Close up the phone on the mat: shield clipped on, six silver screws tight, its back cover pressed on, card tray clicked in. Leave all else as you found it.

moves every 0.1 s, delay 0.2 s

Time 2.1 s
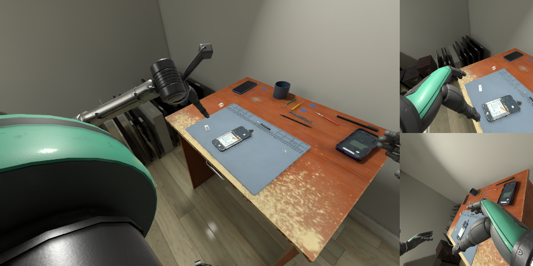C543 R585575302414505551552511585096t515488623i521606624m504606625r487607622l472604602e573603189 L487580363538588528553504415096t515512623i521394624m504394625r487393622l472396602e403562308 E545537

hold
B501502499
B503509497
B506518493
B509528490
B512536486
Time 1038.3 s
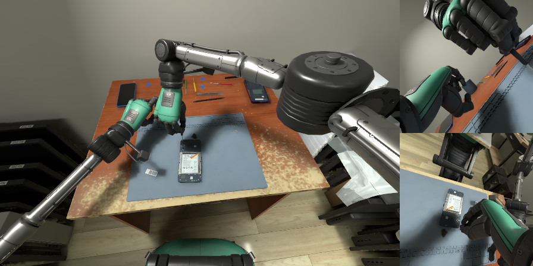C552 R487599332515598512470517406000t517537624i521550622m504548619r491533567l481534562e544535297 L463605356525564573463576446010t517471607i518435608m507456574r490459565l479460559e403586234 E500544

R500500500500503500500
R500500500500503500500
hold
hold
R500499499500502500500
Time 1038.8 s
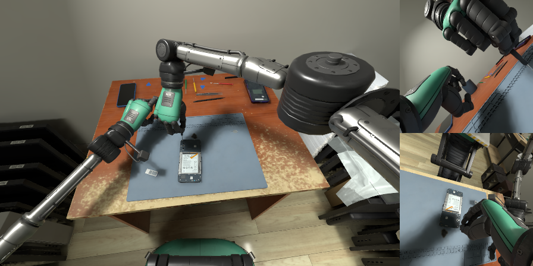C552 R487599332516598512467517407000t517537624i521550622m504548619r491533567l481534562e545536297 L463605355525564573463576446010t517471607i518435608m507456574r490459565l479460559e403586234 E500544

R500499499500503500500
R500500500500503500500
hold
hold
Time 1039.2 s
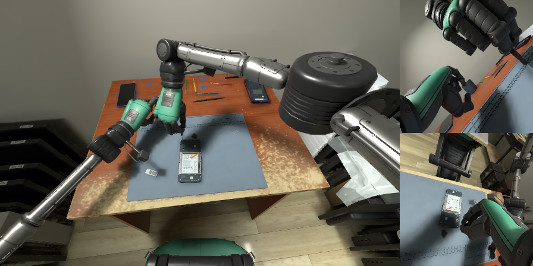C552 R487599332516598511464517408000t517537624i521550622m504548619r491533567l481534562e546536297 L463605356525564573463576446010t517471607i518435608m507456574r490459565l479460559e403586234 E500544

hold
R500499500500502500500
R500499500500504500500
hold
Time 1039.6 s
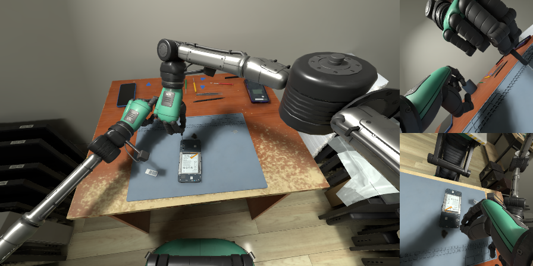C552 R487599332516598511464517408000t517537624i521550622m504548619r491533567l481534562e546536297 L463605355525564573463576446010t517471607i518435608m507456574r490459565l479460559e403586234 E500544

hold
R500500500500502500500
R500500500500503500500
R501500499500503500500
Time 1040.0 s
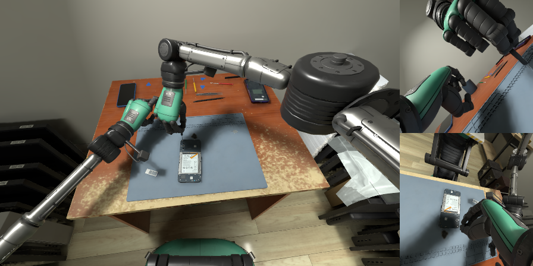C552 R487599332517598511460517410000t517537624i521550622m504548619r491533567l481534562e546536297 L463605355525564573463576446010t517471607i518435608m507456574r490459565l479460559e403586234 E500544

hold
hold
hold
hold
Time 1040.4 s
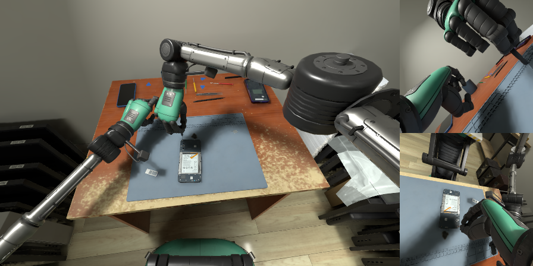C552 R487599332517598510457517411000t517537624i521550622m504548619r491533567l481534562e547536297 L463605355525564573463576446010t517471607i518435608m507456574r490459565l479460559e403586234 E500544

R499500500500502500500
R499500500500504500500
R500499500
hold
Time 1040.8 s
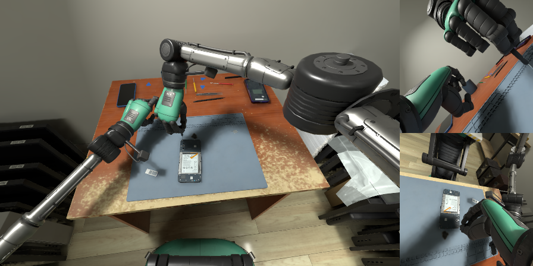C552 R487599332517598510456517412000t517537624i521550622m504548619r491533567l481534562e548536297 L463605355525564573463576446010t517471607i518435608m507456574r490459565l479460559e403586234 E500544

hold
R500500500
hold
R500500500500501500500
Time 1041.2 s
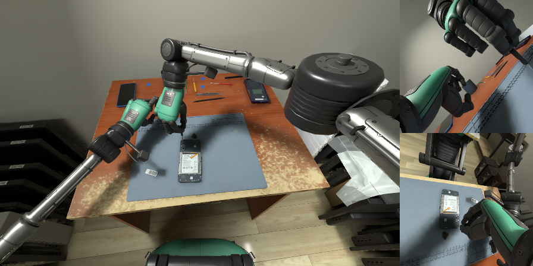C552 R487599332517598509454517413000t517537624i521550622m504548619r491533567l481534562e548536297 L463605355525564573463576446010t517471607i518435608m507456574r490459565l479460559e403586234 E500544

R500500500500503500500
R500500500500503500500
R500500500500502500500
hold
hold
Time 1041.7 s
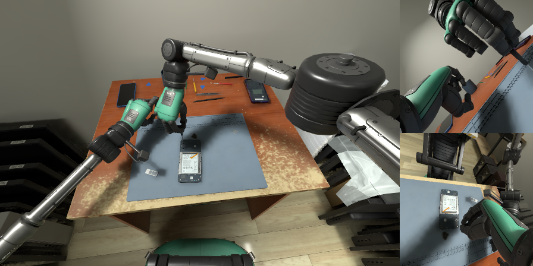C552 R487599332518598509451517414000t517537624i521550622m504548619r491533567l481534562e548536297 L463605355525564573463576446010t517471607i518435608m507456574r490459565l479460559e403586234 E500544

hold
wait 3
R500501500
hold
hold
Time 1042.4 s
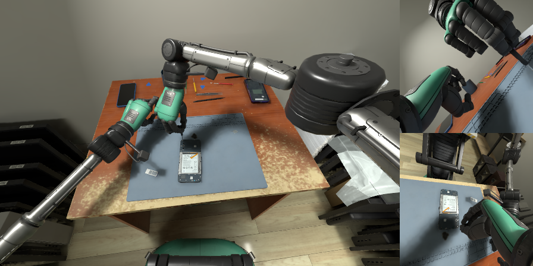C552 R487599332518598509451517414000t517537624i521550622m504548619r491533567l481534562e549536297 L463605356525564573463576446010t517471607i518435608m507456574r490459565l479460559e403586234 E500544

R501501500500504500500
R500501500500508500500
R500501500500512500500
R499501500500514500500
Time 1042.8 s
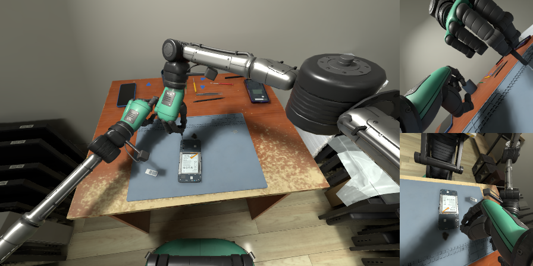C552 R487600332518598508446517418000t517537624i521550622m504548619r491533567l481534562e550537298 L463605356525564573463576446010t517471607i518435608m507456574r490459565l479460559e403586234 E500544

R500500500500515500500e513498501
R500500500500516500500
R500501501500516500500
R499501500500516500500
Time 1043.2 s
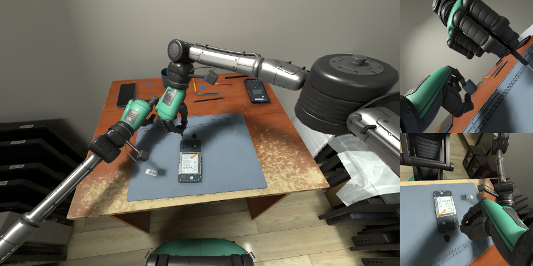C552 R487600332520598504432517429000t517537624i521550622m504548619r491533567l481534562e555536298 L463605356525564573463576446010t517471607i518435608m507456574r490459565l479460559e403586234 E500544

R500500500500516500500
R500500500500515500500
R500501501500515500500
R500501501500516500500e512497500
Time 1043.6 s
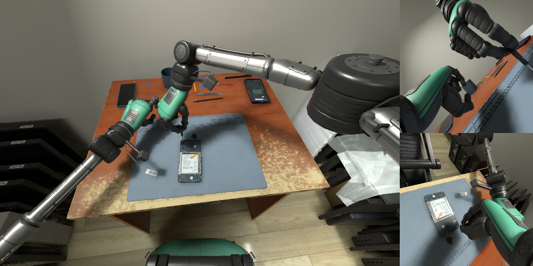C552 R487600332520598500418517446000t517537624i521550622m504548619r491533567l481534562e560537298 L463605356525564573463576446010t517471607i518435608m507456574r490459565l479460559e403586234 E500544

R500500500500516500500
R500500500500515500500
R500500500500513500500
R500500501500510500500
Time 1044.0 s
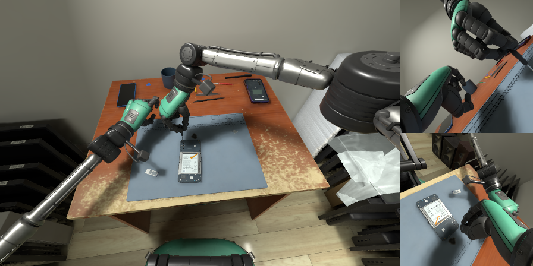C552 R487600331520598496408517465000t517537624i521550622m504548619r491533567l481534562e565535298 L463605356525564573463576446010t517471607i518435608m507456574r490459565l479460559e403586234 E500544

R500500500500506500500
hold
hold
hold
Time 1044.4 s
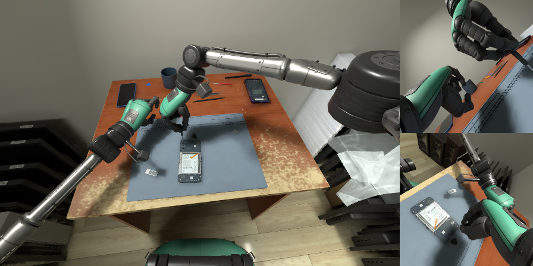C552 R487600331520598494405517474000t517537624i521550622m504548619r491533567l481534562e567535297 L463605356525564573463576446010t517471607i518435608m507456574r490459565l479460559e403586234 E500544

R500501500500504500500
R500501500500509500500
R500500501500514500500
R500500501500516500500e510494499
R500500501500518500500
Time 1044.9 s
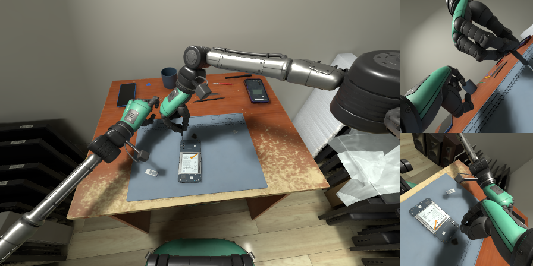C552 R487600331519598492403517481000t517537624i521550622m504548619r491533567l481534562e569535297 L463605355525564573463576446010t517471607i518435608m507456574r490459565l479460559e403586234 E500544

R500500500500518500500
R500501500500518500500
R500501500500519500500
R500501500500519500500e508490499
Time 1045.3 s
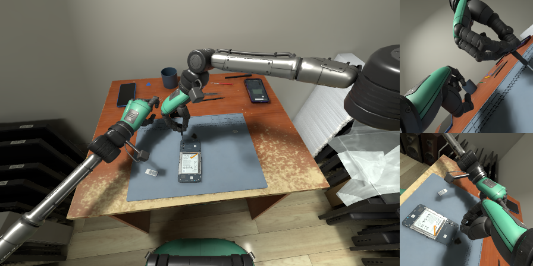C552 R487600331517598488402517506000t517537624i521550622m504548619r491533567l481534562e573532296 L463605355525564573463576446010t517471607i518435608m507456574r490459565l479460559e403586234 E500544

R501500501500518500500
R501500501500518500500
R500500501500518500500
R500501500500518500500
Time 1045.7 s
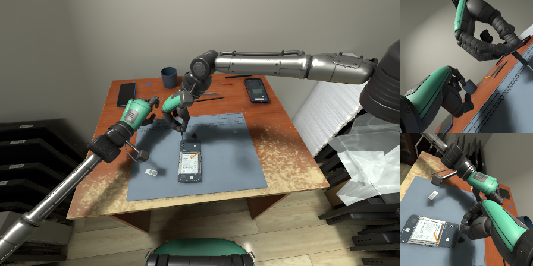C552 R486599332512598483407517534000t517537624i521550622m504548619r491533567l481534562e576528296 L463605355525564573463576446010t517471607i518435608m507456574r490459565l479460559e403586234 E500544

R500501500500518500500
R501500500500519500500e501488499
R501500500500519500500
R500500501500518500500
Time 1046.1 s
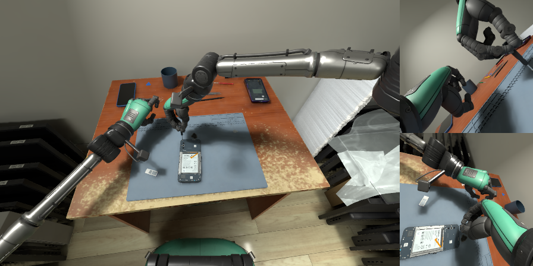C552 R486599332508598481419517556000t517537624i521550622m504548619r491533567l481534562e577525296 L463605355525564573463576446010t517471607i518435608m507456574r490459565l479460559e403586234 E500544

R500501500499518500500
R500500500500518500500e496491501
R501500500500518499500
R500500500500515499500
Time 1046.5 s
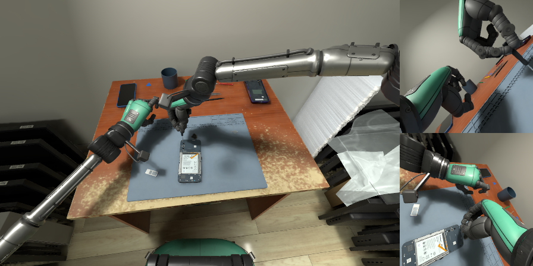C552 R486600332502598479436518575000t517537624i521550622m504548619r491533567l481534562e577521296 L463605356525564573463576446010t517471607i518435608m507456574r490459565l479460559e403586234 E500544

R500500500500512500500
R500500500500507500500
hold
hold
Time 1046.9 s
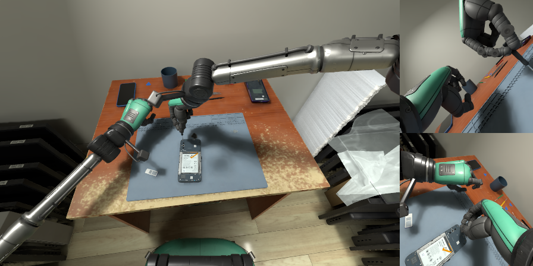C552 R486600332499598479449518584000t517537624i521550622m504548619r491533567l481534562e576519296 L463604355525564573463576446010t517471607i518435608m507456574r490459565l479460559e403586234 E500544

hold
hold
hold
hold
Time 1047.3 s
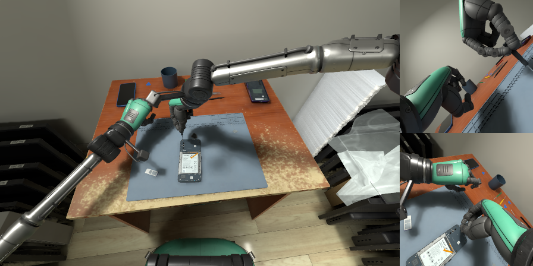C552 R486600332499598479450518585000t517537624i521550622m504548619r491533567l481534562e575519296 L463605355525564573463576446010t517471607i518435608m507456574r490459565l479460559e403586234 E500544

hold
hold
hold
hold
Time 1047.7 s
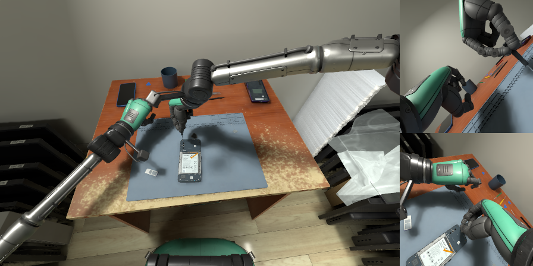C552 R486600332499598479450518585000t517537624i521550622m504548619r491533567l481534562e575519296 L463605355525564573463576446010t517471607i518435608m507456574r490459565l479460559e403586234 E500544

hold
hold
hold
R500498500500501500500
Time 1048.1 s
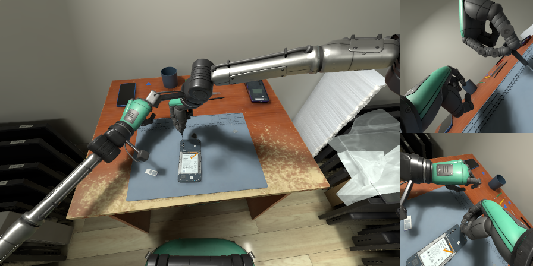C552 R486600332499598479450518585000t517537624i521550622m504548619r491533567l481534562e575519296 L463605355525564573463576446010t517471607i518435608m507456574r490459565l479460559e403586234 E500544

R500497500
R500497500500498500500
R500498500500492500500
R499498500499482500500
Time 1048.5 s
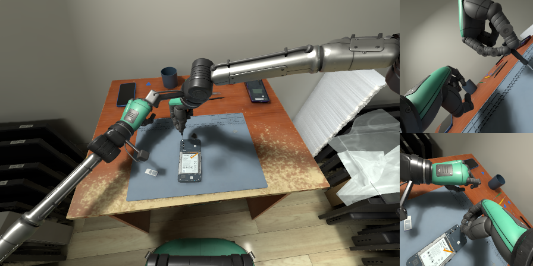C552 R486599332500598479450518585000t517538624i521550622m504548619r491533567l481534562e575519296 L463605355525564573463576446010t517471607i518435608m507456574r490459565l479460559e403586234 E500544

R499499499500471500500
R499499499500461501500
R500500499500455501500e498519501
R500500499500450501500
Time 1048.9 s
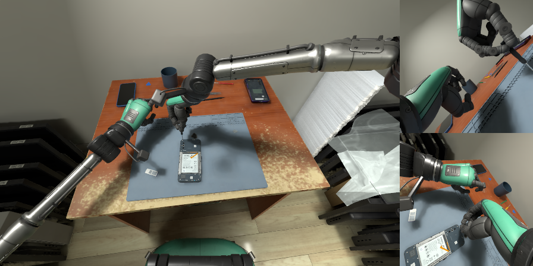C552 R486599332506598479428518567000t517538624i521550622m504548619r491533567l481534562e577523296 L463605355525564573463576446010t517471607i518435608m507456574r490459565l479460559e403586234 E500544

R499500498501447500500
R500501497500445500500
R500499498500444501500e466515505
R500500498500443501500
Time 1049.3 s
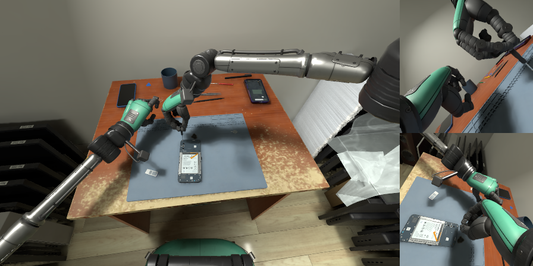C552 R487599332519598489402518496000t517538624i521550622m504548619r491533567l481534562e570533297 L463605356525564573463576446010t517471607i518435608m507456574r490459565l479460559e403586234 E500544

R500499498501443501500
R501500498501443500500e454502500
R502500499501443500500
R502500499501448500500
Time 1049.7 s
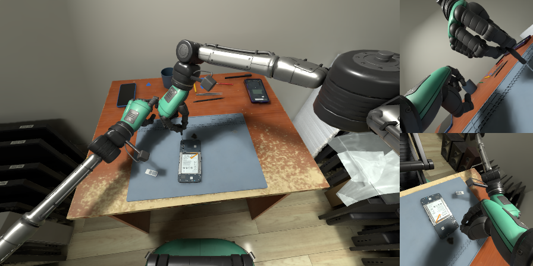C552 R487599332520598505433517428000t517538624i521550622m504548619r491533567l481534562e554536298 L463605355525564573463576446010t517471607i518435608m507456574r490459565l479460559e403586234 E500544

R502500499500457500500
R502500500501472500500
R501501501501489499500
R501501501501502499500
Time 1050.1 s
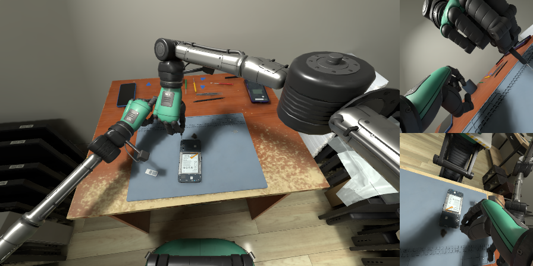C552 R487599332513598514482516403000t517538624i521550622m504548619r491533567l481534562e542536296 L463605355525564573463576446010t517471607i518435608m507456574r490459565l479460559e403586234 E500544

R500501500500507499500e502497501
R500501500500506500500
R500500500
hold
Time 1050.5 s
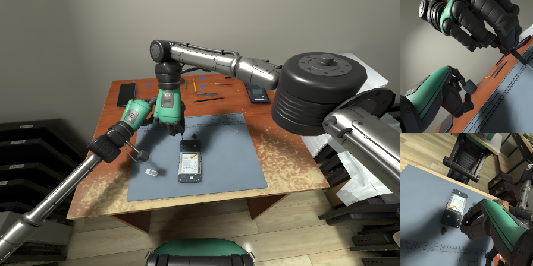C552 R487599332514598515482517403000t517538624i521550622m504548619r491533567l481534562e542535297 L463605355525564573463576446010t517471607i518435608m507456574r490459565l479460559e403586234 E500544

hold
R500500500500502500500
R500500500500504500500
hold
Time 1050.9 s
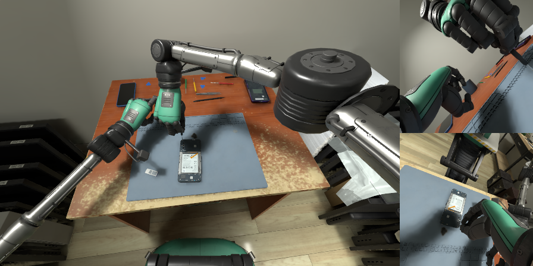C552 R487599332515598514480517404000t517538624i521550622m504548619r491533567l481534562e542535297 L463604355525564573463576446010t517471607i518435608m507456574r490459565l479460559e403586234 E500544

hold
R501500500500502500500
R501500500500504500500
hold
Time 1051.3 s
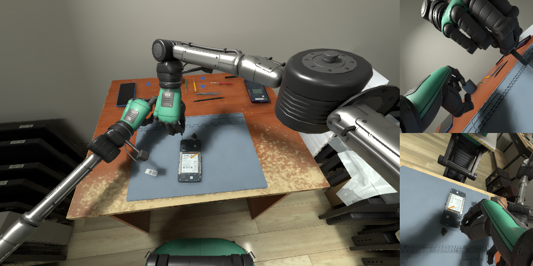C553 R487599332515598514476517404000t517538624i521550622m504548619r491533567l481534562e543535297 L463605355525564573463576446010t517471607i518435608m507456574r490459565l479460559e403586233 E500544

hold
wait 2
R500500500
hold
hold
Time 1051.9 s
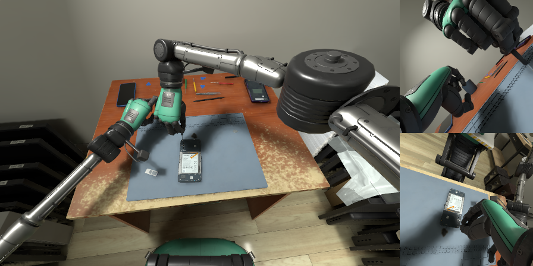C552 R488599332515598513473517405000t517538624i521550622m504548619r491533567l481534562e544535297 L463605355525564573463576446010t517471607i518435608m507456574r490459565l479460559e403586234 E500544

R500499500
hold
R500499500500501500500
R501499500500502500500
R501500500500503500500
